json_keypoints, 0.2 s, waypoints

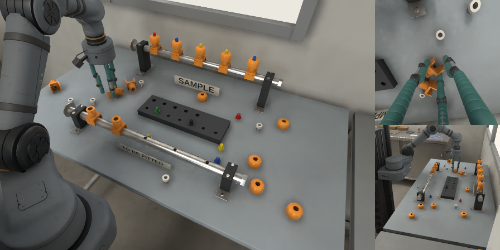R 552 260 30, 0 1 -100, -50 87 1, 43. Base. Camera -3 -333 600, 64 30 -71, 43 -90 1
{"arm": {"points": [552.9, 258.8, 150.0, 568.3, 232.3, 29.7, 536.7, 287.2, 30.3]}, "base": [0.0, 0.0, 0.000]}

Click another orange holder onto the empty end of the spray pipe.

{"arm": {"points": [552.6, 256.6, 156.0, 566.9, 231.9, 35.7, 537.4, 283.2, 36.3]}}
